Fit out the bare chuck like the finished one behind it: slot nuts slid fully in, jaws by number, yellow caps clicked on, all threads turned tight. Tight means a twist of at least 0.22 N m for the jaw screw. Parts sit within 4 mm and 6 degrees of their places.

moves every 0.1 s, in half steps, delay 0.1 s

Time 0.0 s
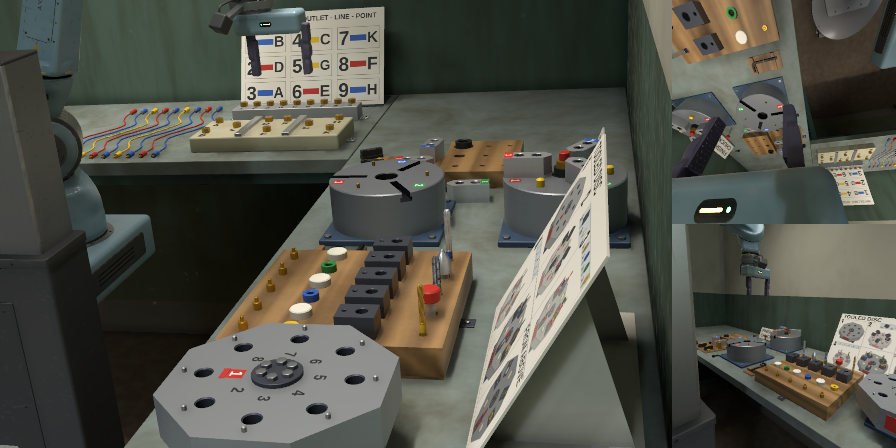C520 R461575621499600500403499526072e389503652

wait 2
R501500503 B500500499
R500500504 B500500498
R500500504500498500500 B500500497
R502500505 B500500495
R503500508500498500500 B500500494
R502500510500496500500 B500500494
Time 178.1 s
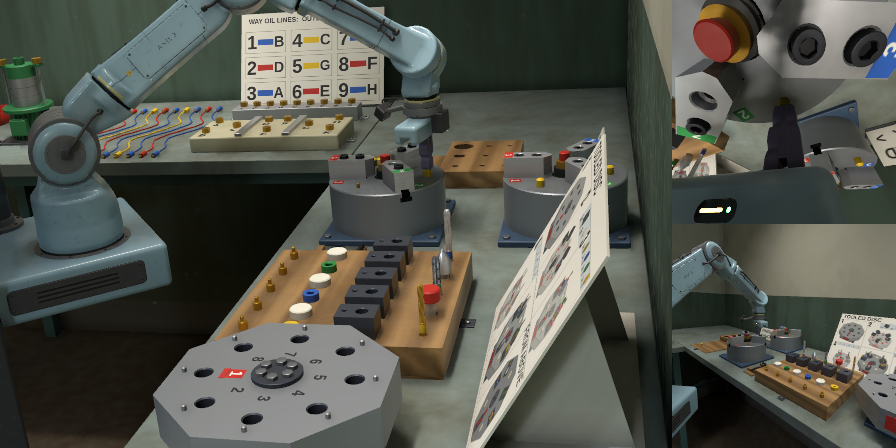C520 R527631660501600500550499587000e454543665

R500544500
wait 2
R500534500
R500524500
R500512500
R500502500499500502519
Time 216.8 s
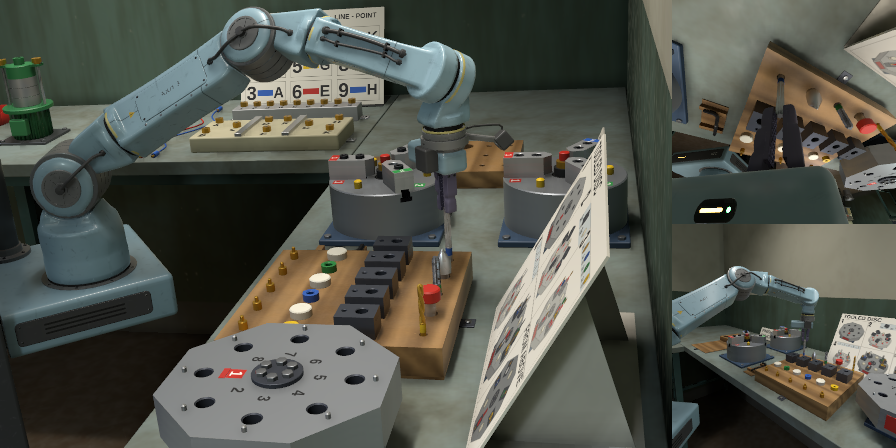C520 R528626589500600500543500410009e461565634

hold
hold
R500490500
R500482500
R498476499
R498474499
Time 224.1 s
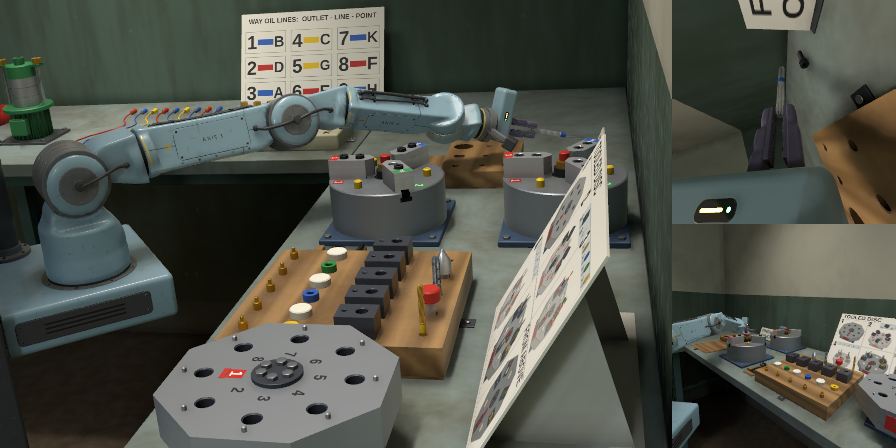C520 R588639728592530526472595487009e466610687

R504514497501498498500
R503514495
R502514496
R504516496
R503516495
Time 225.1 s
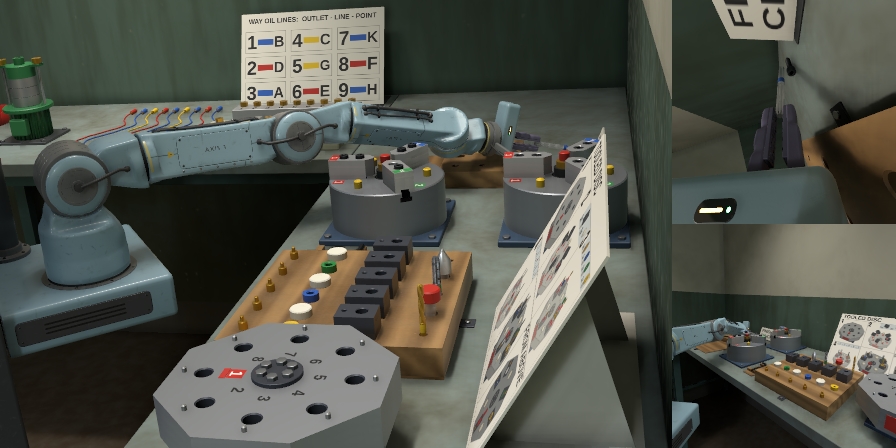C520 R589646726591530527473595487009e467617684

hold
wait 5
R500502500
hold
R502502501
hold
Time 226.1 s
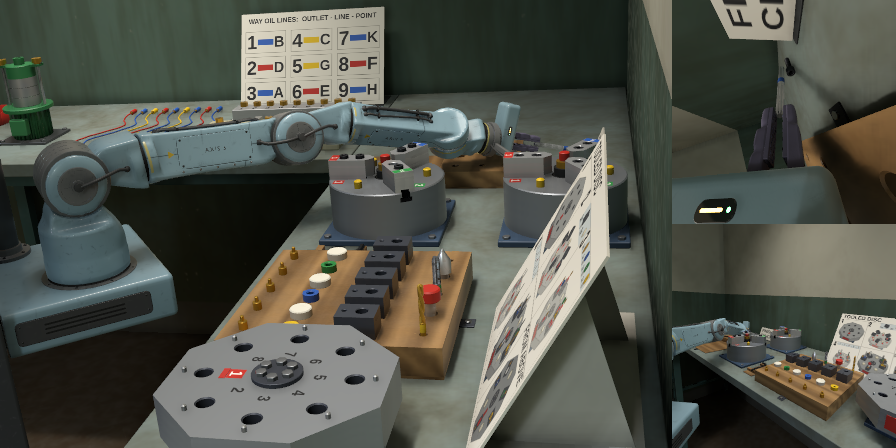C520 R589646726591530527473595486009e467618684

R500502500
hold
R500502500
hold
R500502500
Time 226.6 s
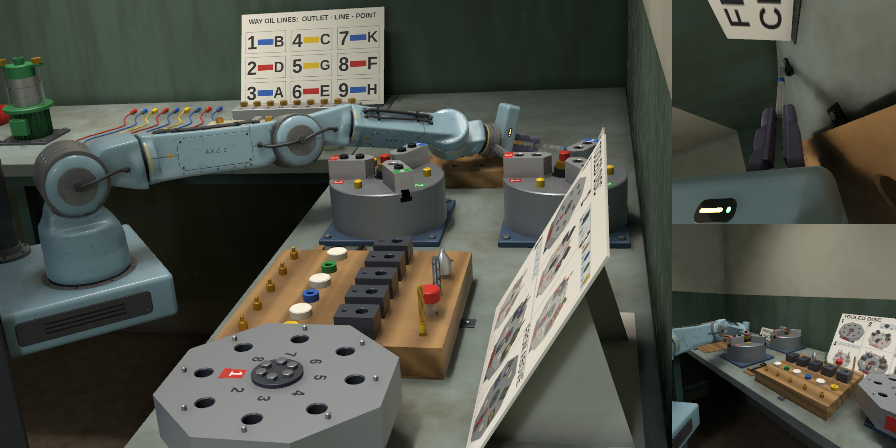C520 R589647726591530527473595486009e467619684

hold
hold
hold
hold
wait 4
R499502502
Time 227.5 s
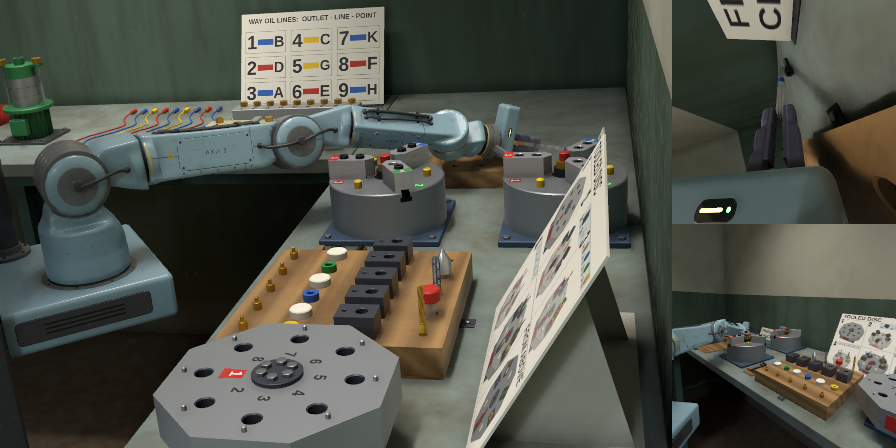C520 R589647726592530527473595487009e467619684

R497502501
R495502502
hold
R494500499
R494500499
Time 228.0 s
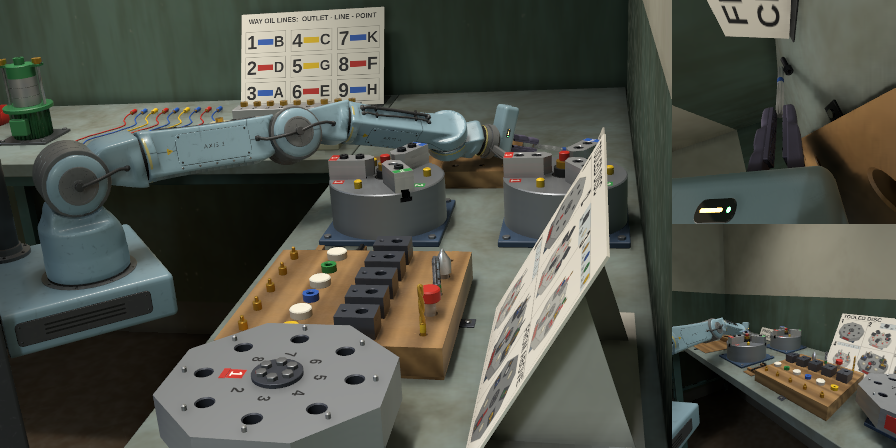C520 R588647726592530527473595487009e466615686

R490500502
R494500499
R493500501
R494500499
R493500501
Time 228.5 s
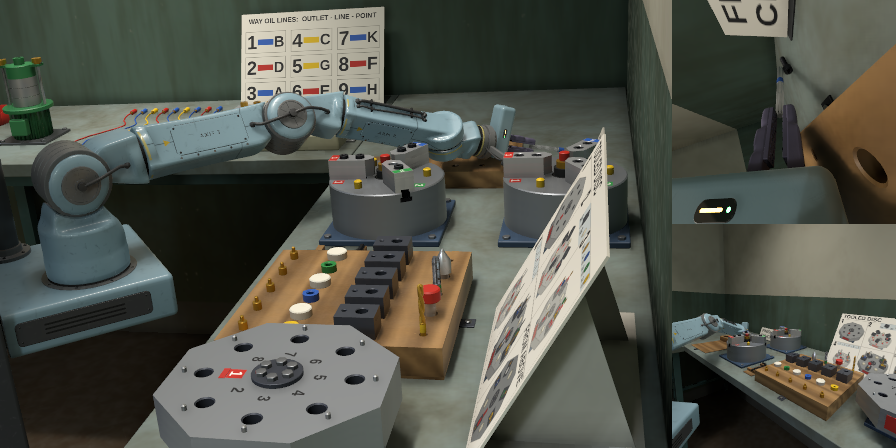C520 R587647726592530527473595487009e464612690

hold
R496500500
R496500500
hold
hold
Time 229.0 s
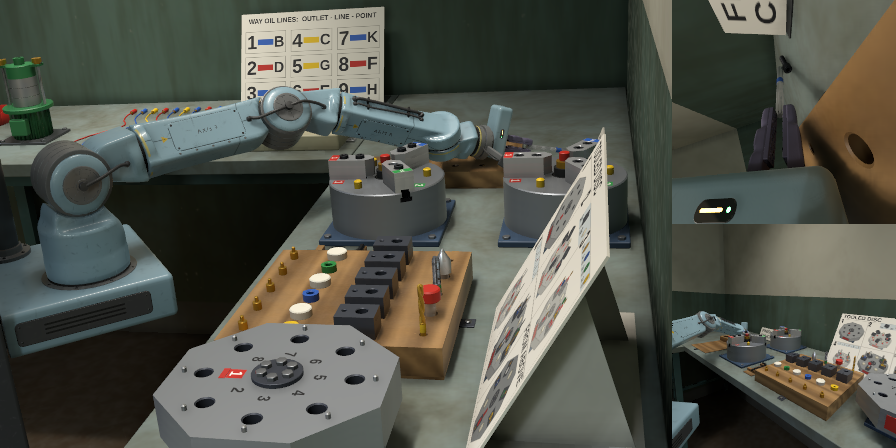C520 R585647726592530527473595487009e462609693

hold
hold
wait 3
R500496500
R500494500499500502500
R503492499
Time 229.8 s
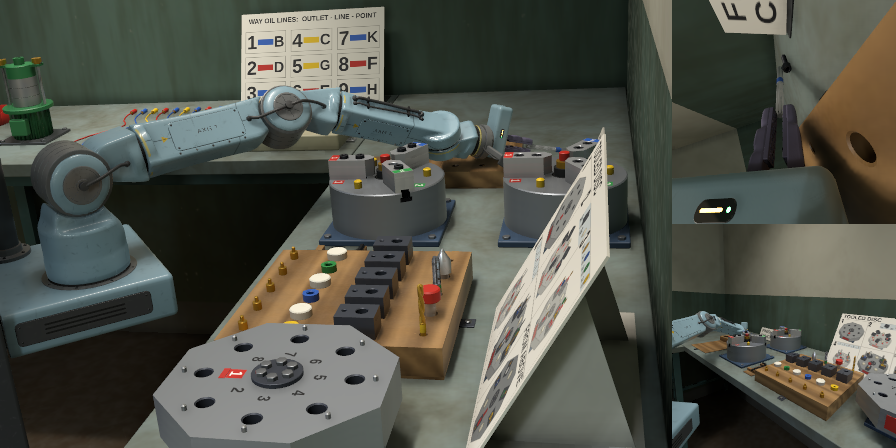C520 R585646726591530527472595486009e462609693

R506492501500500504500
R507496504499498506500
R509492500497498505500
R509488500498500504500
R510488498500500504500
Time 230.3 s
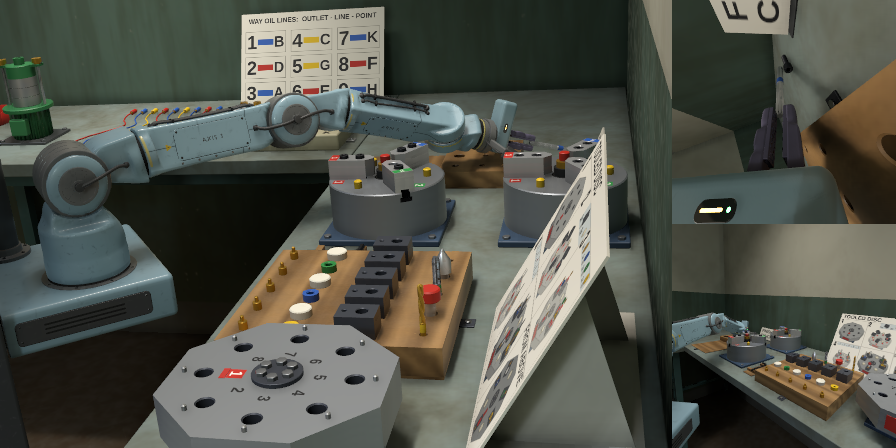C520 R587645727590535527468594485009e466609686

R509494496
R506498492
R501498498500500500500
hold
hold
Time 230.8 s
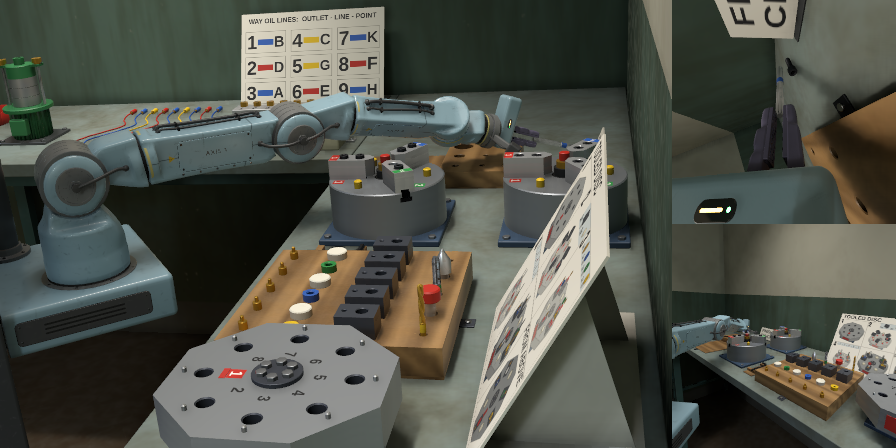C520 R588643726589537527466593485009e468614682

hold
R499500502
hold
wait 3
R500502500
R499504502
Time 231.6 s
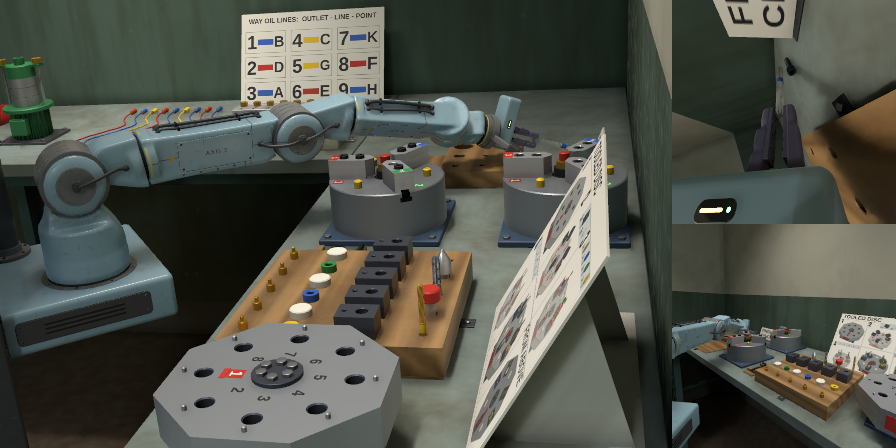C520 R588644726589537527466593485009e468614682

R499504502
R499504502
R500506500
hold
R500502500
